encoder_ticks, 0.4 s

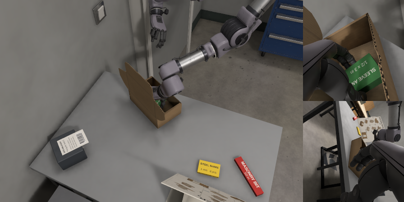R joints 7 -2 94 49 -83 -106, 481 -106 117, 44 23 -87, -18 97 17, 58, tips 15 11 124, 24 83 125, 5 83 125, -11 40 66, -27 38 60. L joints 33 3 42 37 -56 -67, 590 213 25, 0 0 -100, -65 76 0, 57, tips 15 -10 125, 24 -82 126, 5 -82 126, -11 -40 66, -27 -38 59. Torso joints 690. Base. Camera 785 963 1012, -14 -61 -78, -96 29 -5
2123,2026,3121,2602,1104,842,58,15,11,124,24,83,125,5,83,125,-11,40,66,-27,38,60,2426,2080,2527,2474,1413,1287,57,15,-10,125,24,-82,126,5,-82,126,-11,-40,66,-27,-38,59,690,0,0,2048

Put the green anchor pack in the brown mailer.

2123,2026,3121,2602,1104,842,58,15,10,124,24,83,125,5,83,125,-11,40,66,-27,38,60,2426,2080,2527,2474,1413,1287,36,17,-38,120,22,-67,124,5,-67,123,-11,-40,63,-27,-38,56,691,0,0,2048
